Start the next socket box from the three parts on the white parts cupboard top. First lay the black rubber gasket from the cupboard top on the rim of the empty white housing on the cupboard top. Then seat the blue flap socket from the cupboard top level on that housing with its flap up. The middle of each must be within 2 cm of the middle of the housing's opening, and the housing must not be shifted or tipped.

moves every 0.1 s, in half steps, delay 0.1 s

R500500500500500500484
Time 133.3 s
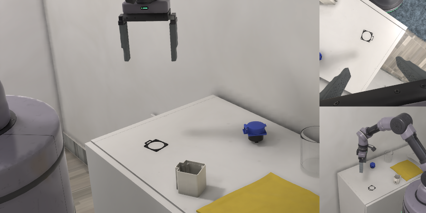C525 R489615569500600500402500518110e446504517

R500512494500502500500
R500532485500506500460
R501556476500512500460
R501578467500516500460
R501590461500518500460
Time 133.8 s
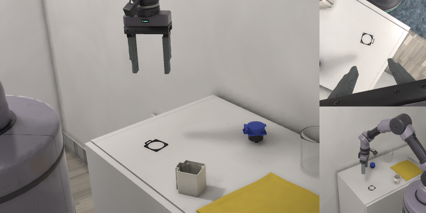C525 R489627564500600500404500526054e450507519

R499594457500520500460
R499594457502518499475
R501590456502516499486
R501574461499514498500
R500554470499508498500
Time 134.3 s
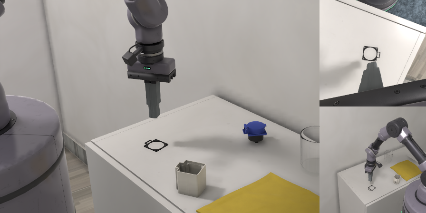C525 R489653552499600500409500542000e458517521

R500532480
R501510491
hold
hold
R500506500
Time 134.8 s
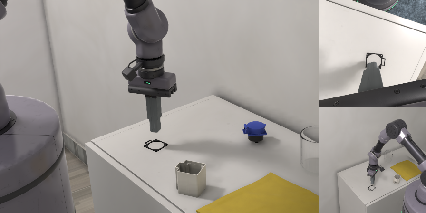C525 R489656550500600500410500543000e460519521

R497528503
R496548506
R498550505
R498540501
R500524500
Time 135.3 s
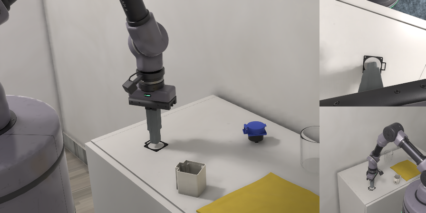C525 R488666551500600500410500543000e462527525

R500510500502500499519
hold
R501504502
hold
hold
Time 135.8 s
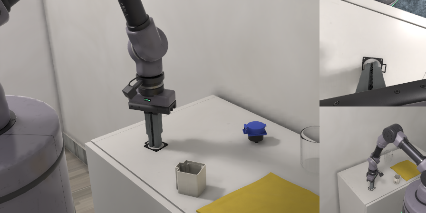C525 R488667551500600500410500543017e463528525

hold
R502502499
R502496499
R502488499
R502476499
R500468500
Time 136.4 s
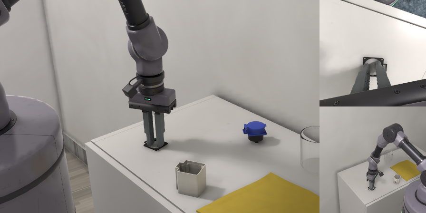C525 R488665551500600500410500543016e462526524

R500468500
R500472500
R500484500
hold
R500500500
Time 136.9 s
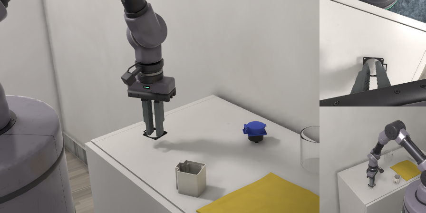C525 R488659551500600500410500543016e460521523

hold
R501496497
R506482484500498500500
R512464467500494500500
R522446443500490500500
R529438425498486501500
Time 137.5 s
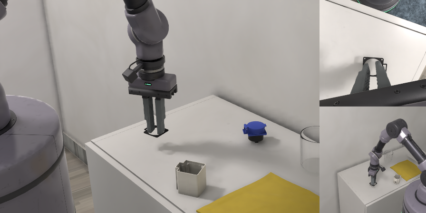C525 R490653546500600501408500540016e460514516

R535450409498484501500
R540466400498484501500
R542482393498484501500
R541496391497486499500
R542504393497488499500
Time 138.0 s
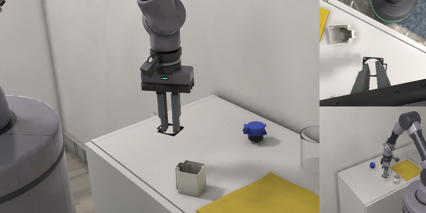C525 R501643519500600501403499525016e465506497

R538510399496488500500
R531516420496492500500
R522518445497496499500
R512512471
hold
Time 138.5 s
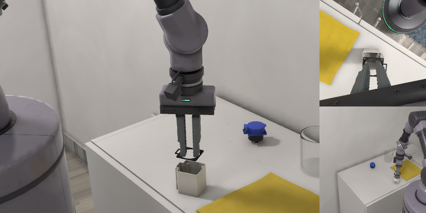C525 R509646498500600501402500518016e471508487

hold
hold
R496516502496500510500
R493530505493500520500
R496530506494500518500
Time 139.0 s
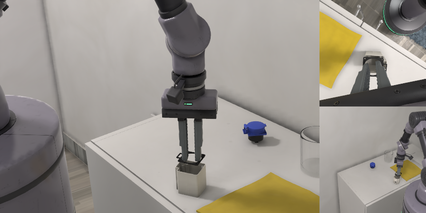C525 R509649498492600497402493518016e474513489

R499522503498500510500
R503512501
R505504502
R503504501502500495500
R500504500503500488500
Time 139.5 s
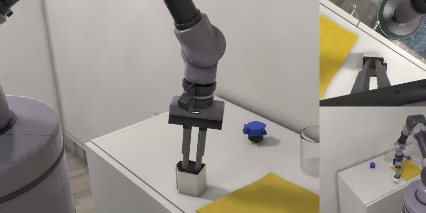C525 R509653499488599496402489518016e477517490

R500504500504500483500
R500502500506500482500
hold
hold
hold
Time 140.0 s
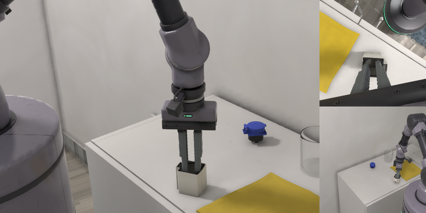C525 R509653499500600500402500518016e475514489

R500502500
R500504500500500500495
R500504500
hold
hold
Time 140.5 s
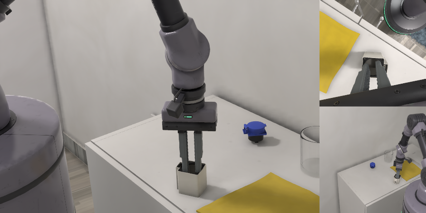C525 R509654499500600500402500518016e475514489

hold
hold
R500498500
R500490500
R500478500
R500470500
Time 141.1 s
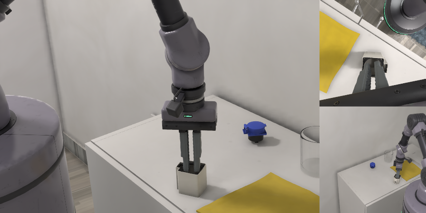C525 R509652499500600500402500518011e474512489

R502468504500496500509
R522476526498476501500
R545486550494452500520
R566492570491434499500
R577494580490422498512
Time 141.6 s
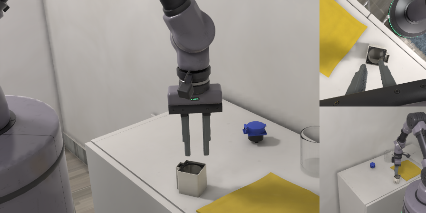C525 R516646506500600497400500492031e473514494

R580496586492418497500
R582498587493416494511
R583500589494416492500
R584502590496418491510
R584506590498422490500
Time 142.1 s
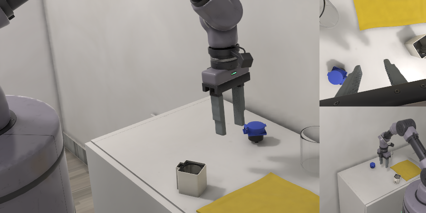C525 R538645530508599491436499423063e477531508

R579510584498430490500
R563516567501452491500
R544520547502476495500
R524514525503490497500
R510506509503496497503
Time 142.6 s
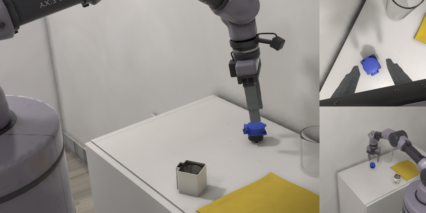C525 R554648548516599495477499403064e480551514

hold
hold
hold
R500500500500500500503
hold
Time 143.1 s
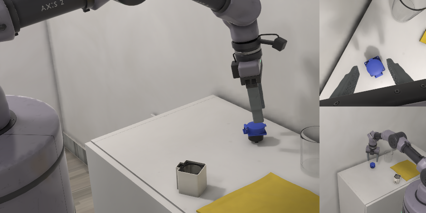C525 R555649548517599496478500402067e480551513

hold
R496520500500500500495
R492540497
R495540498
R497530499
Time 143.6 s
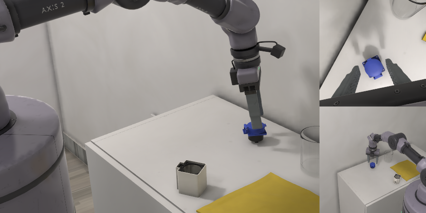C525 R554655548516599496478499402062e481554514

R498518501
R500510500
hold
hold
R500500500500500500476
hold
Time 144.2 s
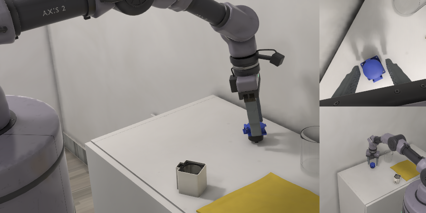C525 R554658548517599496478500402062e481556514

hold
hold
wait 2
R500498500500500500492
R500492500
R500484500
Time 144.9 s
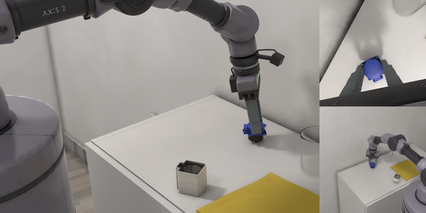C525 R554657548517599496478500402043e481555514

R500468500
R500454500
R497454499
R500462500
R500478500
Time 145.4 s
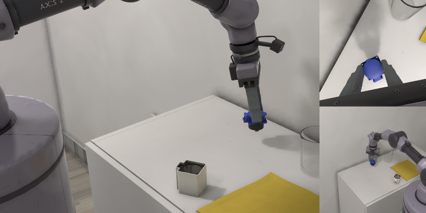C525 R554648548517598496478500402043e480547513

R500492500500502500500
hold
R500500500
hold
R497498499
R487490484500506500500
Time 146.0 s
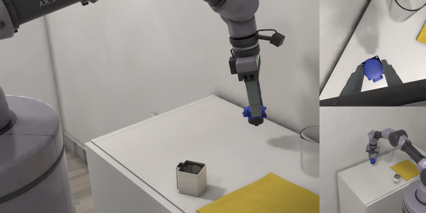C525 R553646548517598496478500403043e480546513

R470482465500512500500
R451474445500520500500
R437472429499526503500
R429476419497528503500
R425486416497528503500
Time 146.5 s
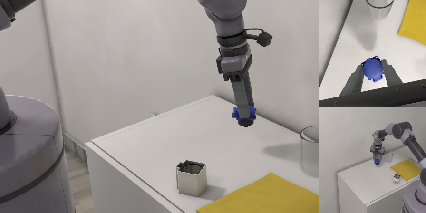C525 R540639532517598494459501409043e474523506

R425494416497528503500
R425498416497528503500
R427500416499528503500
R432502422499524503500
R446504438497516503500
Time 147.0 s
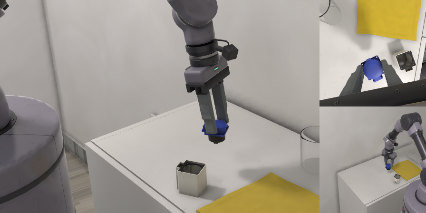C525 R522639512515598491439502421043e467507497

R460504456496508502500
R479504476498504501500
hold
R500500500
hold
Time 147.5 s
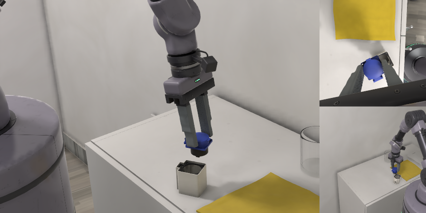C525 R515639504513599489434500425043e466505494

R499500498
R493504490
R487506484
R482508479
R482512479
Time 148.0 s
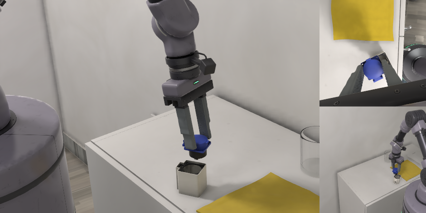C525 R512640501513598489434500424043e466505493

R487514484
R491512489
R496516495
R499518498
R500520500499500503500
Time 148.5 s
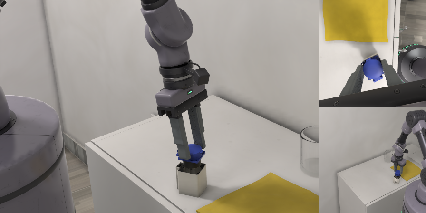C525 R510645498513599489434500425043e468507493

R500522500498500505500
R500522500497500508500
R500518500498500510500
R503510501499500507500
R503504501
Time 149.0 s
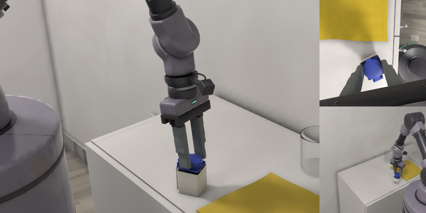C525 R510650498506599487435494425043e472512494

R502504499500500496500
R500506500501500493500
R497508499503500492500
R497510499503500492500
hold
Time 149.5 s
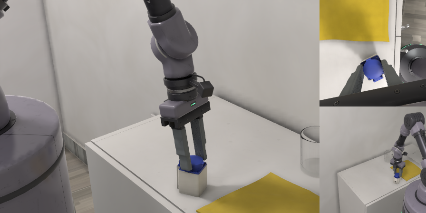C525 R510651498512599488434499425043e471511494

R498506501500500500500
hold
hold
R500506500500500500516
hold
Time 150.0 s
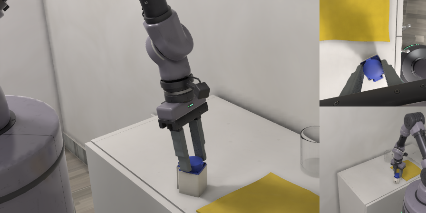C525 R510651498514598488434500425043e471511494

hold
hold
hold
hold
R498498501
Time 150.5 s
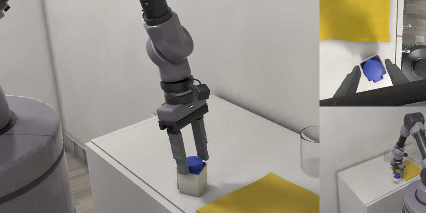C525 R510652498513598488434500425059e471511494

R500492500
R500482500
R500468500501500502503
R498456501
R486440502
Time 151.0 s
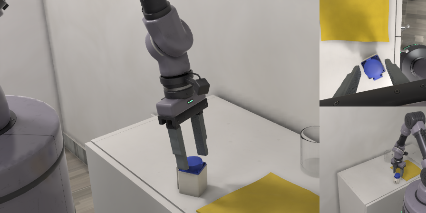C525 R510646498513599489434500425059e467506493

R475428502
R473430503
R477442503
R486458502
R489474500
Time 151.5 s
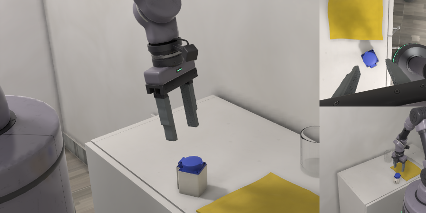C525 R504628499513598489434501425062e454494489

R496488500
hold
hold
hold
R511532500498500496500
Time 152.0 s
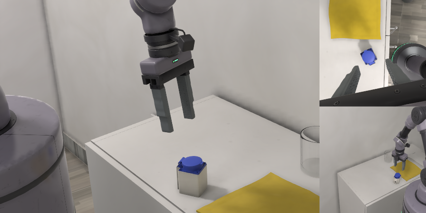C525 R503626499513599489434500425062e453493489

R523566497495500493500
R527580497495500493500
R525580498497500493500
R517568499499500492500
R511552500
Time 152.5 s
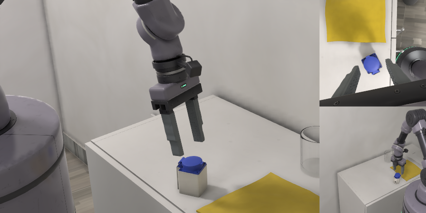C525 R509644498517597485434500425062e467507495

R504532500
R502518499
hold
hold
hold
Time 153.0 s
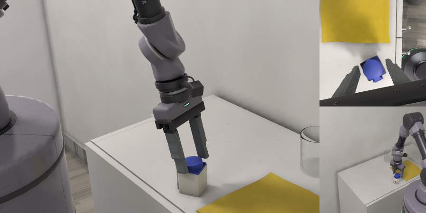C525 R510651498519597486434502425062e470510496

R501500502500500500476
hold
hold
hold
hold
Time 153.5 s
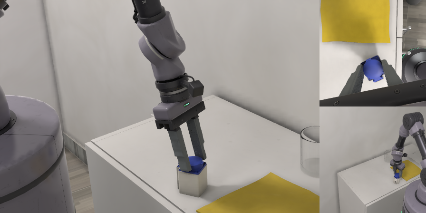C525 R510651498519597486434502425044e470510496

hold
R499500498500500500492
hold
R498498501
hold
R496500502
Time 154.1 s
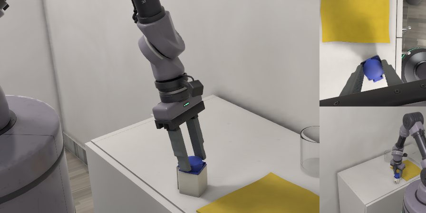C525 R510650498519597486434502425043e469510496

hold
R500500500501500502500
R500502500502500506500
R500504500503500507500
R502504499503500507500
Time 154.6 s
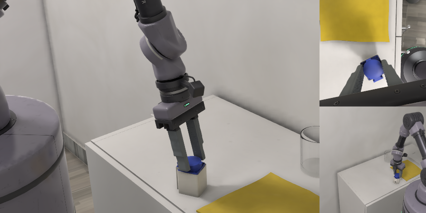C525 R510651498516598487434500425043e470511495

R502504499504500505500
R500502500503500503500
hold
hold
hold
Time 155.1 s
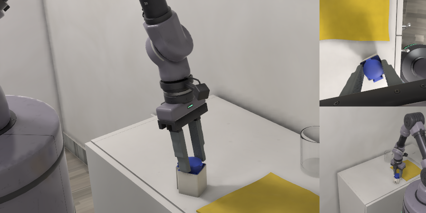C525 R510651498513599489434500425043e471511494

R503502501500500500516
hold
hold
hold
hold
hold
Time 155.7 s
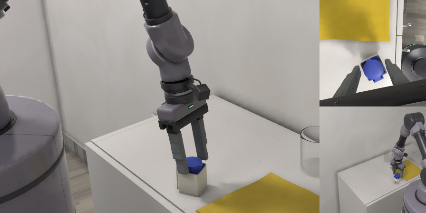C525 R510652498513599489434500425059e471511494

R500494500
R499488498
R497476499500500500503
R500462500
R494448500
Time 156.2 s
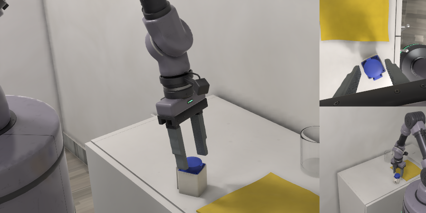C525 R510646498513598489434500425062e468507493

R481434501
R476428504
R474434505
R479450502
R487466501
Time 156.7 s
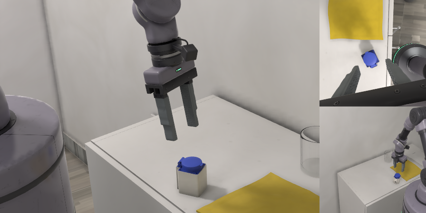C525 R504628499514598489434501425062e455494489

R492482501
R496494500
R500498500
hold
hold
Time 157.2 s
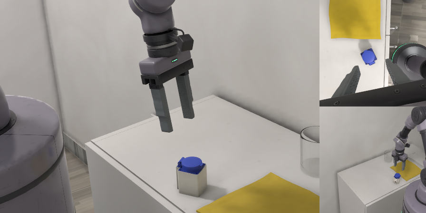C525 R503626499513599489434500425062e453493489

hold
hold
hold
hold
hold
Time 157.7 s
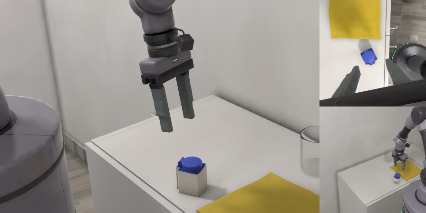C525 R503626499513599489434500425062e453493489

hold
hold
hold
hold
hold
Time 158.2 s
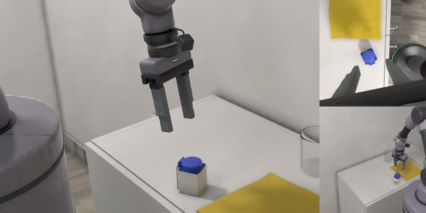C525 R503626499513599489434500425062e453493489

done
